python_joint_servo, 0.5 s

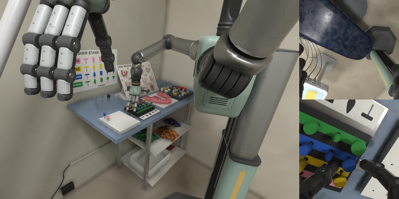R joints 102 48 -118 112 -66 2 58, 472 -242 62, -2 6 -100, -7 100 6, 32, tips 0 -25 145, 23 95 135, 0 24 147, -23 98 133. L joints 16 146 -3 112 -83 57 -164, 319 460 457, 0 0 -100, 0 -100 0, 126, tips 0 76 145, 23 -74 147, 0 -74 147, -23 -74 147. Torso joints 774. Base. Camera 164 676 520, 21 -90 -39, -97 -25 7
right.servo_j([1.772, 0.837, -2.068, 1.953, -1.154, 0.039, 1.015])
right.gripper.move(0.032)
right.move_thumb(0.000, -0.025, 0.145)
right.move_index(0.023, 0.095, 0.135)
right.move_middle(0.000, 0.024, 0.147)
right.move_ring(-0.023, 0.098, 0.133)
left.servo_j([0.287, 2.556, -0.045, 1.957, -1.456, 0.994, -2.870])
left.gripper.move(0.126)
left.move_thumb(0.000, 0.076, 0.145)
left.move_index(0.023, -0.074, 0.147)
left.move_middle(0.000, -0.074, 0.147)
left.move_ring(-0.023, -0.074, 0.147)
torso.move(0.774)
base.move(0.000, 0.000, 0.000)

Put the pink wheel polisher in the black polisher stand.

right.servo_j([1.816, 0.672, -2.025, 1.857, -1.181, 0.138, 1.096])
right.move_thumb(0.000, -0.026, 0.145)
right.move_index(0.023, 0.103, 0.129)
right.move_middle(0.000, 0.025, 0.147)
right.move_ring(-0.023, 0.102, 0.129)
left.servo_j([0.282, 2.559, -0.044, 1.952, -1.457, 0.997, -2.874])
torso.move(0.773)
